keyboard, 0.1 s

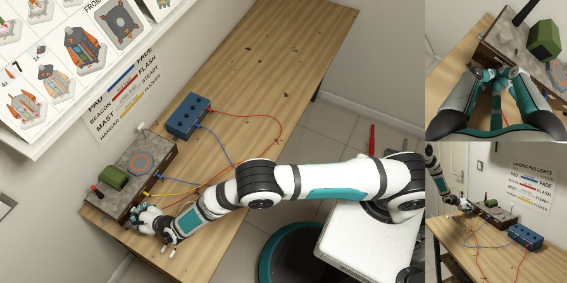R -334 1136 400, -72 54 42, 62 26 74, 7, tips 0 -11 146, 11 -4 146, 6 9 145, -7 12 146, -13 -5 147. Base. Camera 1190, -3 84 54, 100 4 0

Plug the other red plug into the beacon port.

> j1 x7
